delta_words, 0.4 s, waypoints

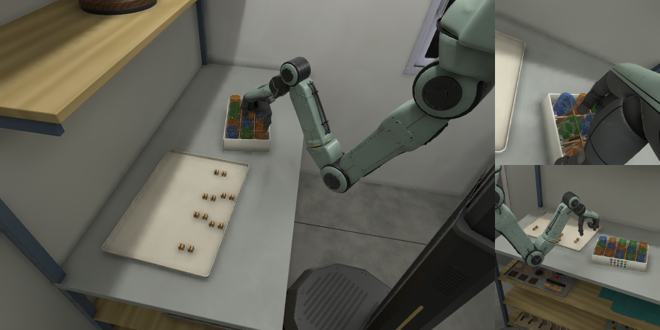R 38 637 893, -1 100 2, -75 -2 66, 47, tips 19 11 149, 19 101 150, 8 53 89, -13 49 79. Base. Camera 817, 1 69 72, 100 -1 0

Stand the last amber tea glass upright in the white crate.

R left 21 down 2 near 51 tipnear 1 ccw 3 open 1t500499500i500501500m500500499r500500500 B500500500
